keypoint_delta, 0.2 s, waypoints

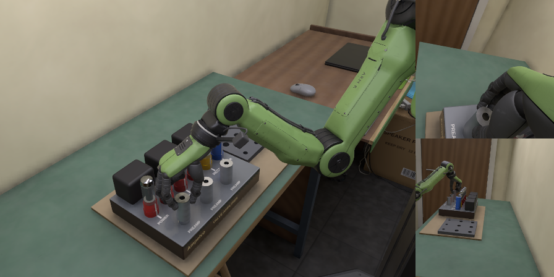R -61 525 519, 1 99 -11, -96 -2 -28, 23, tips 16 27 124, 24 65 125, 7 66 125, -10 43 56. Base. Camera 653, -1 58 81, 100 1 0

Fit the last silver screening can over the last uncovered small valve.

R500505500486500496514500505t502517495i499491498m500491497r500500500
